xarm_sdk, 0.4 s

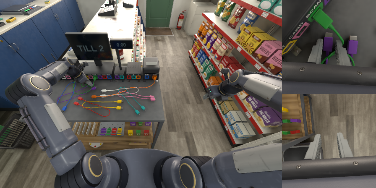R 415 -382 1010, 34 0 -94, 1 -100 0, 31. L 628 383 898, 21 -27 -94, -80 -60 -1, 25. Base. Head 0 52. Camera 48 0 1505, 62 0 -79, 0 -100 0
right.set_servo_cartesian([414.8, -382.5, 1010.4, -179.9, -20.0, 0.5])
right.set_gripper_position(240)
left.set_servo_cartesian([628.1, 383.5, 898.1, -179.7, -20.2, -53.6])
left.set_gripper_position(191)
base.move(0.0, 0.0, 0.0)
head.move(-0.1, 51.7)

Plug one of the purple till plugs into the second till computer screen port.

right.set_servo_cartesian([414.7, -382.3, 1010.6, -179.9, -20.0, 0.5])
left.set_servo_cartesian([627.4, 384.1, 897.2, -179.7, -20.2, -53.6])
left.set_gripper_position(0)
head.move(-0.2, 51.5)
